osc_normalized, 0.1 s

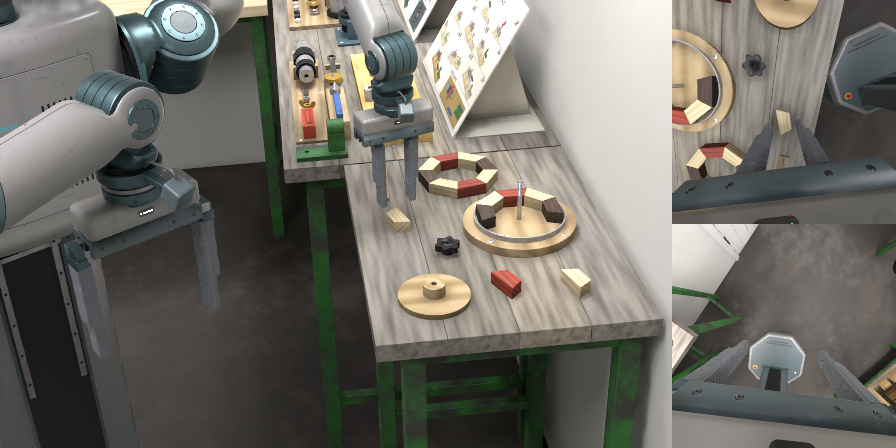R 442 -8 1080, 0 0 -100, 0 -100 0, 128. L 95 610 863, 0 0 -100, -26 -97 0, 43. Base. Camera 1359 -376 1760, -71 48 -51, 59 81 -6

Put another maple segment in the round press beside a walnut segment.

[0.000, 0.000, 0.000, 0.000, 0.000, 0.000, -1.00, 0.001, -0.001, -0.016, 0.000, 0.000, 0.000, 0.32, 0.000, 0.000, 0.000]
